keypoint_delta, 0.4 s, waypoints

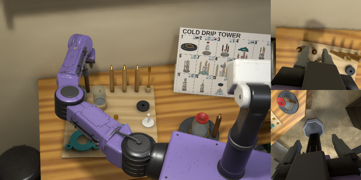R 444 969 778, 0 100 0, 96 0 -28, 94. L -190 1200 1234, -1 91 42, 100 0 3, 41. Base. Camera 1377, 2 74 67, 100 -2 0

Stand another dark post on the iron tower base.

R500500500 L500566499499499500499499501 B500500500
